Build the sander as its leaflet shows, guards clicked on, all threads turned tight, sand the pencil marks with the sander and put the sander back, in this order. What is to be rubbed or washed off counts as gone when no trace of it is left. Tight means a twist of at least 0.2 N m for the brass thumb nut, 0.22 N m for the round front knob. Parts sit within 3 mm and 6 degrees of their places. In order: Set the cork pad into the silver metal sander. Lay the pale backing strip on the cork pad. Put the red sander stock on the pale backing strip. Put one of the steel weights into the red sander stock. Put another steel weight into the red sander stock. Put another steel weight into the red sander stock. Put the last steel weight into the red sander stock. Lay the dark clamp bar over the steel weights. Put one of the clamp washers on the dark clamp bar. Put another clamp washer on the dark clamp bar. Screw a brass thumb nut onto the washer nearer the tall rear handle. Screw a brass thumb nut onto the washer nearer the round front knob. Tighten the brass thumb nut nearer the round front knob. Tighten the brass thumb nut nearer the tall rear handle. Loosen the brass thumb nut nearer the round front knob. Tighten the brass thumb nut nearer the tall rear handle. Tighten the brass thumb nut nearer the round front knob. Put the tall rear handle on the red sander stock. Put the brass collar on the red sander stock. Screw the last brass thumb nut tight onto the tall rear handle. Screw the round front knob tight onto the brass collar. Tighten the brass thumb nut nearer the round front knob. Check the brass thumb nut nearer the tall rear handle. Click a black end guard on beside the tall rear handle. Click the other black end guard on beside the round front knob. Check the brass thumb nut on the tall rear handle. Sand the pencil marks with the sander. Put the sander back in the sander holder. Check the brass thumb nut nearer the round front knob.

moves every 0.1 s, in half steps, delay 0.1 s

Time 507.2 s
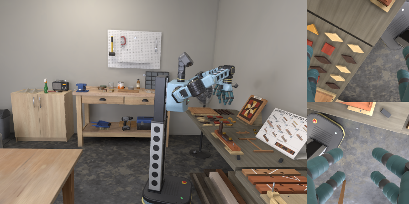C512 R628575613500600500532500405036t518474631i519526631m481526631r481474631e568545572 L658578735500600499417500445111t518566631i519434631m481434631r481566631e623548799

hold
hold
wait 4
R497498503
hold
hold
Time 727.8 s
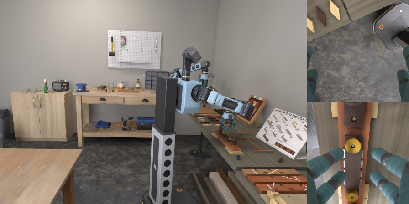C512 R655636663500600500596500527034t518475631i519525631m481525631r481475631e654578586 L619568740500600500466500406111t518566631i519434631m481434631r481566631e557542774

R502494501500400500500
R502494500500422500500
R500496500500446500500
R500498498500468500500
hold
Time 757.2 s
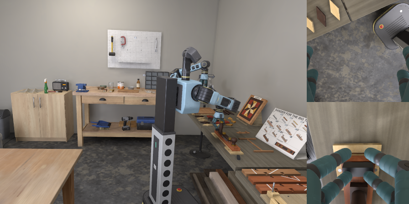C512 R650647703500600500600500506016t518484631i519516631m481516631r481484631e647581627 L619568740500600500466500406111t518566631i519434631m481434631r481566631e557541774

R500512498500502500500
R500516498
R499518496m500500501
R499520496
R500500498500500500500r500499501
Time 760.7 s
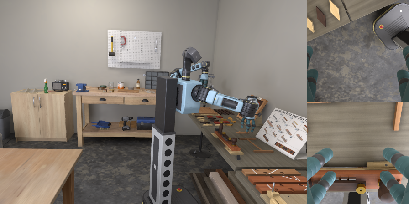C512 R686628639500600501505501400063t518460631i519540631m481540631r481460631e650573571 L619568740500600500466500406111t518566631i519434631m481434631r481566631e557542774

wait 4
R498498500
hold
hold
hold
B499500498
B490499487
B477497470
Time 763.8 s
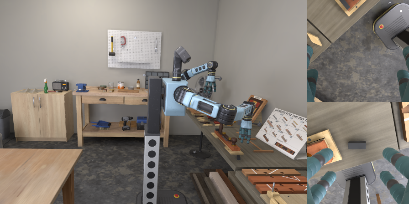C512 R657628585500600501475501403063t518460631i519540631m481540631r481460631e603573531 L624568701500600500440500420111t518566631i519434631m481434631r481566631e576542752

hold
R495522497
R496546499
R496572499
R495584497
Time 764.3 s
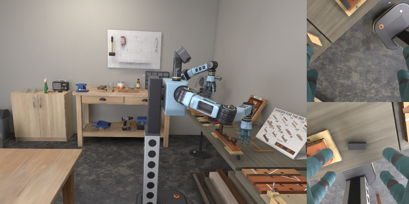C512 R657632585500600501474501403063t518460631i519540631m481540631r481460631e603575531 L624568701500600500440500420111t518566631i519434631m481434631r481566631e575542752

R493578498
R493562498
R496538499500500498500
hold
hold
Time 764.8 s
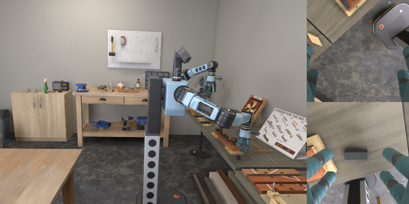C512 R656645585500600500475500403063t518460631i519540631m481540631r481460631e602579532 L624568701500600500440500420111t518566631i519434631m481434631r481566631e575542752

hold
hold
R500524502500502500500
R503546503
R503562503
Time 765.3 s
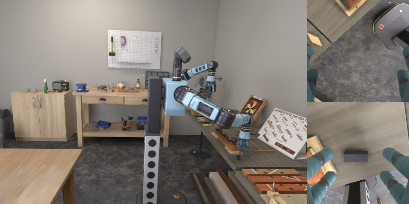C512 R657648585500600500474500403063t518460631i519540631m481540631r481460631e602580533 L624568701500600500440500420111t518566631i519434631m481434631r481566631e575542752

R503564503500502500500
R500558502
R498552500
R498534500
hold
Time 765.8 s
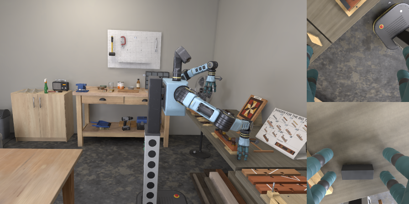C512 R657660586499600500473500404063t518460631i519540631m481540631r481460631e603584536 L624568701500600500440500420111t518566631i519434631m481434631r481566631e575542752

hold
hold
hold
Rm500491500r500509500
Rm500488501r500512501
Rm500488501
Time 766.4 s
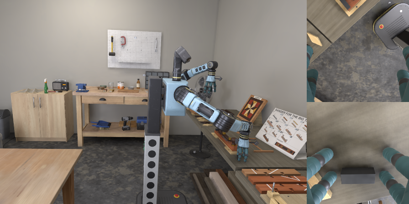C512 R657660586500600500473500404063t518460631i519540631m481534632r481466631e603585536 L624568701500600500440500420111t518566631i519434631m481434631r481566631e575542752

Rm500488500r500511501
Rm500488500r500511500
Rm500487499r500512499
Rr500512499
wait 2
R498494499
R498484499
R498470499
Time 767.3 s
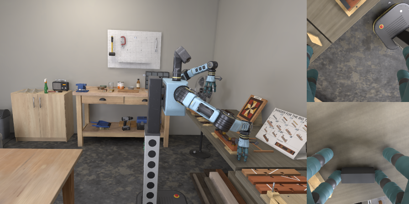C512 R657660586500600500473500404063t518460631i519540631m481530633r481470634e603584536 L624568701500600500440500420111t518566631i519434631m481434631r481566631e576542752

R498458500500504500500
R497460505500520500500
R496464509500544500500
R496466516500572502500
R495464520500596502500
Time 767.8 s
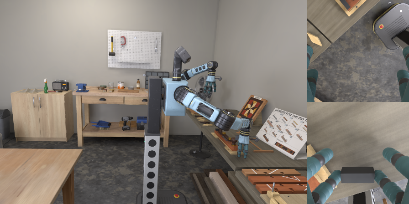C512 R657653586500600500460500408063t518460631i519540631m481529633r481470634e603582535 L624568701500600500440500420111t518566631i519434631m481434631r481566631e575542752

R494462524500610502500
R493460531500618502500
R493460547500616502500
R495460563500610502500
R495466571500586502500
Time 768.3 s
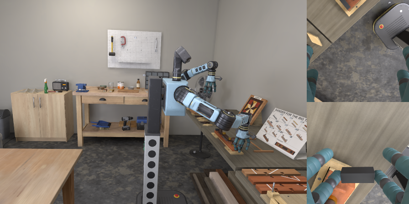C512 R656646593500600501408500460063t518460631i519540631m481529633r481470634e605583537 L624568701500600500440500420111t518566631i519434631m481434631r481566631e576542752

R495474571500560502500
R496484550500534500500
hold
hold
hold
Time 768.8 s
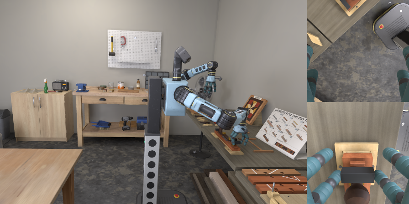C512 R656642604499600501400500493063t518460631i519540631m481529633r481470634e608584543 L624568701500600500440500420111t518566631i519434631m481434631r481566631e575542752

hold
hold
R498510500502500500500
R498522500
R498530500
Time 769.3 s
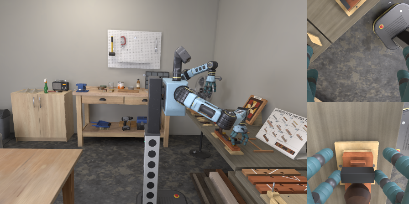C512 R656643604500600502400500493063t518460631i519540631m481529633r481470634e608584543 L624568701500600500440500420111t518566631i519434631m481434631r481566631e575542752

R500532502
hold
R498512500
R498504500
hold
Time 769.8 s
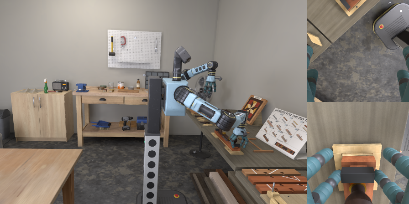C512 R656647604500600502400500493063t518460631i519540631m481529633r481470634e608586544 L624568701500600500440500420111t518566631i519434631m481434631r481566631e575542752

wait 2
R498500499
R498504499
R498508499
R500510498
R500510500
R500510500
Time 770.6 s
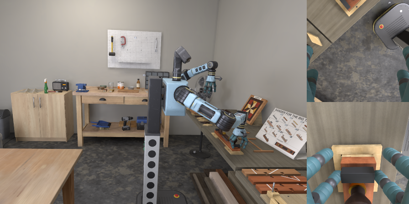C512 R656649604500600502400500493063t518460631i519540631m481530634r481470634e607587544 L624568701500600500440500420111t518566631i519434631m481434631r481566631e575542752

R500510500
R500510498
R498508499
R498506499
R498498499
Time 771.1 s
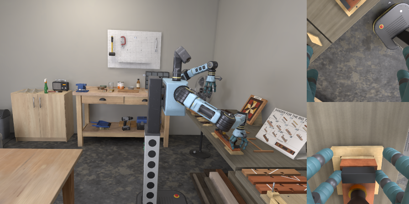C512 R656650604500600502400500493063t518460631i519540631m481530634r481471634e607587545 L624568701500600500440500420111t518566631i519434631m481434631r481566631e576542752

hold
hold
hold
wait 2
Rm500509500r500491500
Rm500514499r500486499
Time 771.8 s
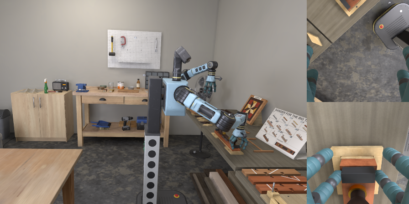C512 R656650604500600502400500493063t518460631i519540631m481530634r481471634e607587544 L624568701500600500440500420111t518566631i519434631m481434631r481566631e575542752

Rm500515499r500485499
Rm500508499r500492499
Rm500499499r500501499
Rm500495499r500505499
Rm500495499r500505499
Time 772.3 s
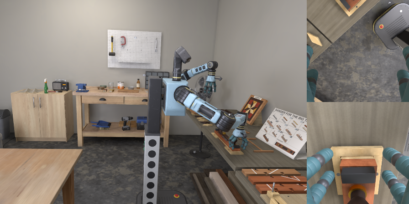C512 R656650604500600502400500493063t518460631i519540631m481542633r481459633e607587544 L624568701500600500440500420111t518566631i519434631m481434631r481566631e575542752

Rm500496499r500503499
Rm500498499
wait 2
R500482498
R500468498
R500468498
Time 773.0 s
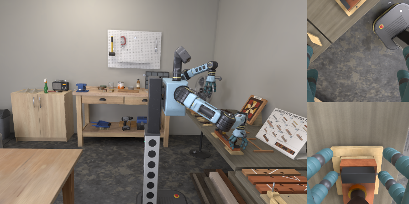C512 R656649604500600502400500493063t518460631i519540631m481537631r481463632e607586544 L624568701500600500440500420111t518566631i519434631m481434631r481566631e575542752

R500478498
hold
hold
hold
hold
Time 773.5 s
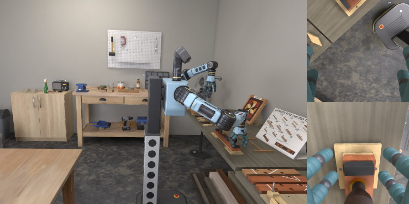C512 R656645604500600502400500493063t518460631i519540631m481537631r481463632e608585544 L624568701500600500440500420111t518566631i519434631m481434631r481566631e575542752

Rt500512500i500488500m500488500r500512500
hold
R498500500t500512500i500488500m500488500r500512500
Rt500512500i500488500m500487500r500513500
Rt500512500i500488500m500489500r500506500
Rt500506500i500489500m500494500r500507500
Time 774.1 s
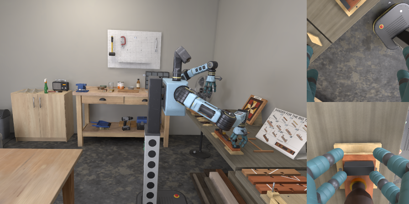C512 R656646604500600502400500493029t518479631i519524631m481520631r481479632e608585544 L624568701500600500440500420111t518566631i519434631m481434631r481566631e575542752

Rt500505500i500495500m500496500r500505500
Rt500502499m500497499r500503499
Rt500507498i500493498m500490497r500509497
Rt500501500i500498500m500499500r500501500
hold
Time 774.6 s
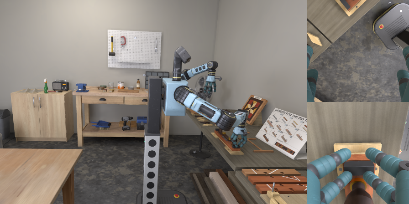C512 R656646604500600502400500493013t518486630i519515630m481512630r481486630e608585544 L624568701500600500440500420111t518566631i519434631m481434631r481566631e575542752

hold
Rr500499500
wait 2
R498500499
R498502499
R498506499
R498506499
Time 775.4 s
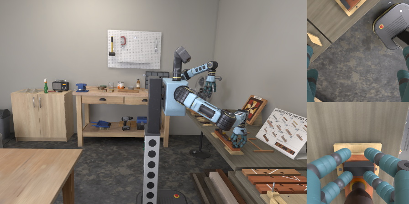C512 R656646604500600502400500493016t518484631i519516631m481516631r481484631e608586544 L624568701500600500440500420111t518566631i519434631m481434631r481566631e575542752

R498508500
R498506500
R498508500r500499500
R498512499
R498514499
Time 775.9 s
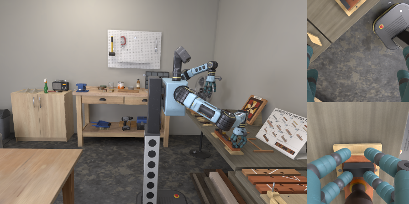C512 R656647604500600502400500493016t518484631i519516631m481516631r481484630e608586544 L624568701500600500440500420111t518566631i519434631m481434631r481566631e576542752

R498516499r500499501
R500518500
R500518500
Rm500501501
R500500498r500498502
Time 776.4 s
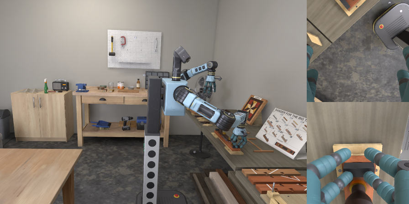C512 R656647604500600503400500493016t518484631i519516631m481516630r481485630e608586544 L624568701500600500440500420111t518566631i519434631m481434631r481566631e576542752

hold
hold
R498502499
Rm500500501r500496502
hold
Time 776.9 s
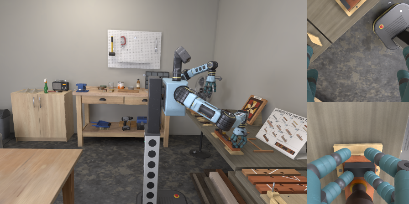C512 R657647604500600502400500493016t518484631i519516631m481516631r481486631e608586544 L624568701500600500440500420111t518566631i519434631m481434631r481566631e576542752

R498498499t500491500i500509500m500510501r500485501
R498492499m500513500r500484500
R498478499m500514500r500483500
R498464500m500506499r500492499
R498444500m500500499r500501499
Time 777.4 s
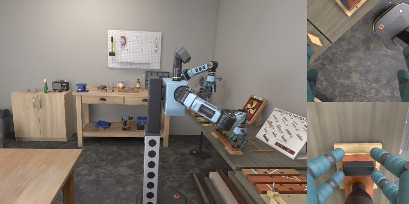C512 R657644604500600502400500493033t518475631i519524631m481528632r481470632e608585544 L625568701500600500440500420111t518566631i519434631m481434631r481566631e576542752

R498424499m500497500r500505500
R486418518m500497500r500505500
R463426550
R446446573
R445466577
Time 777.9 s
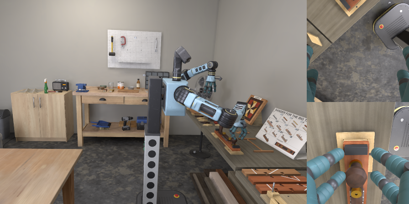C512 R653631610500600502400500494034t518475631i519525631m481525631r481474631e610581545 L624568701500600500440500420111t518566631i519434631m481434631r481566631e576542752

R455482561
hold
R487498514
hold
hold
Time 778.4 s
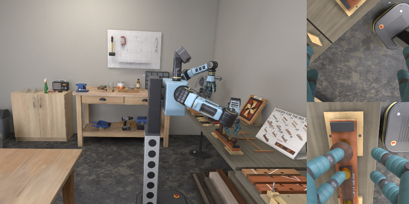C512 R647628618500600502400500493034t518475631i519525631m481525631r481475631e612581549 L624568701500600500440500420111t518566631i519434631m481434631r481566631e576542752

hold
B500500501
B500500510
B501500526
B501499544
B501499557
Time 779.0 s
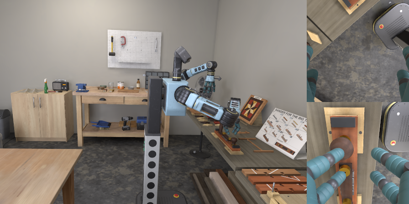C512 R648628623500600502401500489034t518475631i519525631m481525631r481475631e618582554 L621568705500600500443500418111t518566631i519434631m481434631r481566631e568542755

B501499564
B502500565
B501500560
B501500548
B500499532
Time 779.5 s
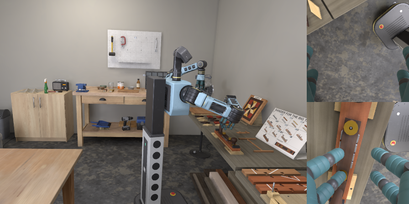C512 R648629649499600502406500467034t518475631i519525631m481525631r481475631e633582575 L604568723500600500463500407111t518566631i519434631m481434631r481566631e541542760

hold
hold
hold
hold
hold
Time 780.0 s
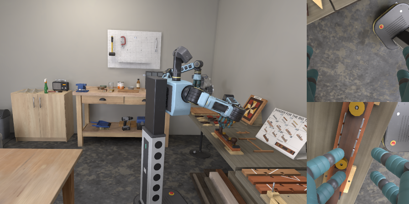C512 R647629653499600502407500463034t518475631i519525631m481525631r481475631e635582577 L600568725500600500466500406111t518566631i519434631m481434631r481566631e538542760

hold
hold
hold
R496498501500482500500
R495496505500460500500
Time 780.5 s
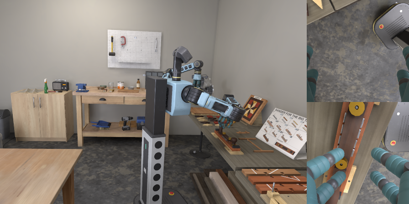C512 R647628653499600502407500462034t518475631i519525631m481525631r481475631e634581577 L600568725500600500466500406111t518566631i519434631m481434631r481566631e538542760

R491494513500430500500
R490492517502408500500
R488490519501394498500
R487488522501386498500
R487490522501382498500
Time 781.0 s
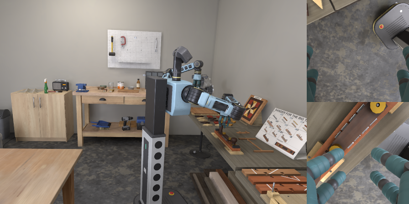C512 R646627656499600501445500417034t518475631i519525631m481525631r481475631e636579580 L600568725500600500466500406111t518566631i519434631m481434631r481566631e538542760

R487488522502380500500
R487490522500380500500
R488488519500382498500
R486490520501382498500
R486490520502380500500
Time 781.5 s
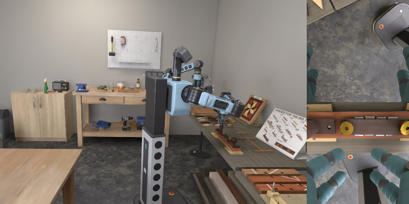C512 R643625661499600500523500403034t518475631i519525631m481525631r481475631e637576585 L600568725500600500466500406111t518566631i519434631m481434631r481566631e538542760

R487490522502380500500
R487490522500380500500
R487488522501380498500
R487488522502380500500
R491488523502380500500
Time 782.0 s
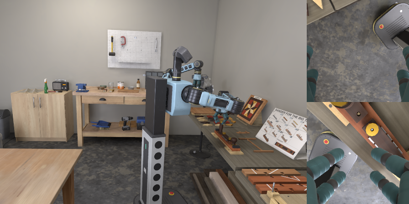C512 R641623666499600500587500451034t518475631i519525631m481525631r481475631e637573589 L600568726500600500466500406111t518566631i519434631m481434631r481566631e538542760

R500486525500382500500
R517482535502380500500
R536476547502382500500
R555472556502386500500
R564472558502396500500
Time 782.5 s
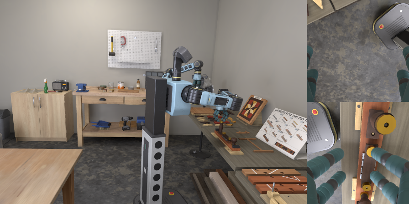C512 R645620673499600499596501529034t518475631i519525631m481525631r481475631e637568598 L600568725500600500466500406111t518566631i519434631m481434631r481566631e538542760

R557482548502418500500
R544494535501442498500
R525502518501466498500
hold
hold
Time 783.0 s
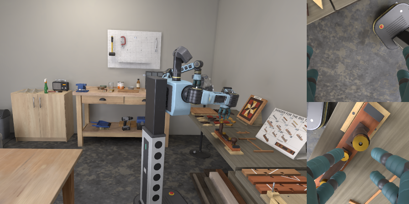C512 R654618681500600500576501564034t518475631i519525631m481525631r481475631e635566606 L600568726500600500466500406111t518566631i519434631m481434631r481566631e538542760

hold
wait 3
R499498496
R499498494
hold
hold
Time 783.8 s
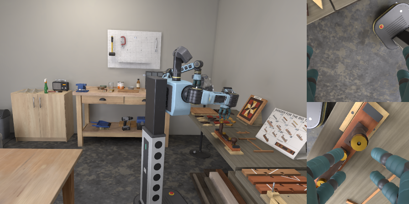C512 R654618681500600500576500565034t518475631i519525631m481525631r481475631e635566606 L600568726500600500466500406111t518566631i519434631m481434631r481566631e538542760

hold
R500516498
R500532500
R500542502
R500542502
R500538500
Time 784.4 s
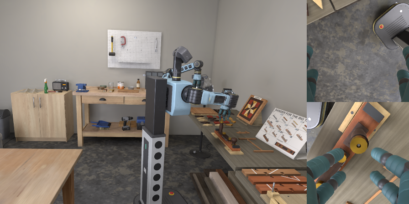C512 R654623681500600500576500565034t518475631i519525631m481525631r481475631e634568607 L600568726500600500466500406111t518566631i519434631m481434631r481566631e538542760

R498534499
hold
R497512497
hold
hold
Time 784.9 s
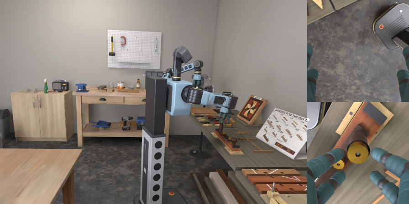C512 R654628681500600500576500565034t518475631i519525631m481525631r481475631e634570607 L600568726500600500466500406111t518566631i519434631m481434631r481566631e538542760

hold
Rt500505500i500495500m500495500r500506500
hold
Rt500505500i500495500m500495500
Rt500505500i500495500m500495500r500506500
Rt500505500i500495500m500495500r500506500
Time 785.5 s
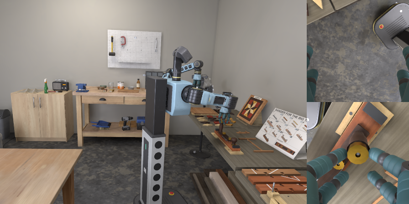C512 R654628681500600500576500565024t518480631i519521631m481521631r481480631e634570607 L600568726500600500466500406111t518566631i519434631m481434631r481566631e538542760

Rt500503500i500499500m500495500
Rt500500499m500495500r500506500
Ri500500499m500495500r500506500
Rm500495500
Rm500495500r500506500
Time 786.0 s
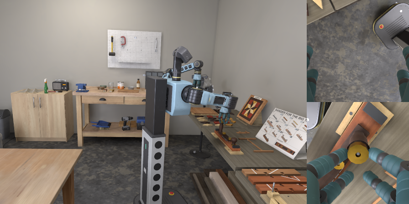C512 R654628681500600500576500565024t518481631i519520631m481514631r481488631e634570607 L600568726500600500466500406111t518566631i519434631m481434631r481566631e538542760

Rm500495500r500506500
Rt501500500m500495500r500506500
Rm500495500
Rt500504499i500493498m500493497r500507497
Rt500515494i500476490m500478487r500522486
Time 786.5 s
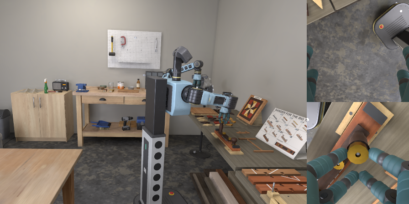C512 R654628681500600500576500565020t519482630i519518630m481506630r481496631e634570607 L600568726500600500466500406111t518566631i519434631m481434631r481566631e538542760

Rt500525488i500463479m500466474r500534473
Rt500527486i500460475m500463470r500537469
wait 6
R497496497500502500500
R497496497500504500500
R497496497500508500500
R497496497500510500500
R497496497500512500500
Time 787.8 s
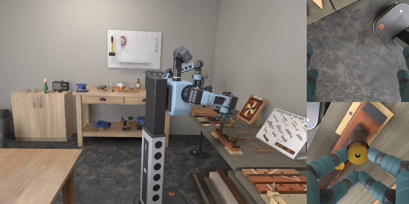C512 R654628681500600500578500563018t518483630i519518630m481506630r481496630e634570607 L600568726500600500466500406111t518566631i519434631m481434631r481566631e538542760

R497496497502512500500
R497496497502514501500
R497496495502514501500
hold
R497496497500506500500
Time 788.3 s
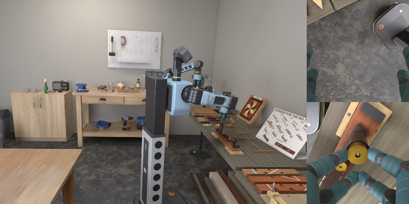C512 R654628681500600500582500557019t518483630i519518630m481506630r481496630e634570606 L600568726500600500466500406111t518566631i519434631m481434631r481566631e538542760

hold
hold
R499496496500504500500
R499496496500506500500
R497496497500508500500
R497496497500508500500
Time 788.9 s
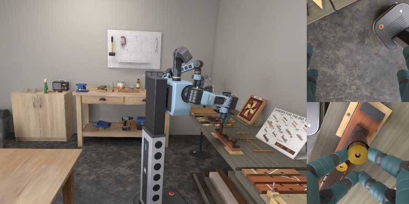C512 R654628681500600500583500555019t518483630i519518630m481506630r481496630e634570606 L600568726500600500466500406111t518566631i519434631m481434631r481566631e538542760

Ri499461475
Ri499461475
Ri499461475
Ri499461475
Ri498461475
Ri498461475
Rt501514495i499478490m500479488r500521487
Rt500499500i500499500m500499500r500499500
Rt500498500i500502500m500502500r500498500
Rt500496500i500504500m500504500r500496500
